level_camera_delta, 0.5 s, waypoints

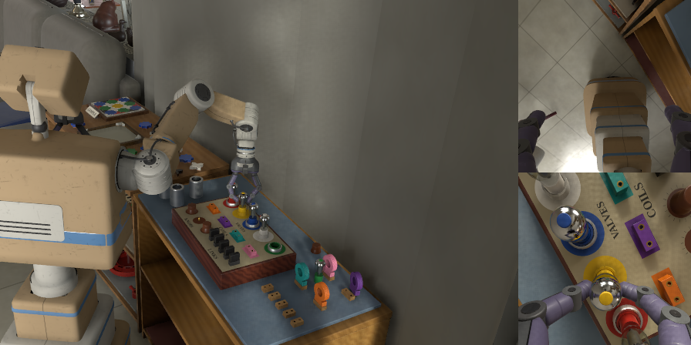R 5 950 1646, 0 98 -20, -100 0 2, 24, tips 0 -20 144, 0 21 144. L -564 824 1691, 0 100 0, 100 0 -5, 126, tips 0 75 146, 0 -74 147. Base. Camera 1079, 3 46 89, 100 -6 0

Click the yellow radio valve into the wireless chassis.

R501497500500500501485t500528487i500459478 L503500501500500500500 B500500500
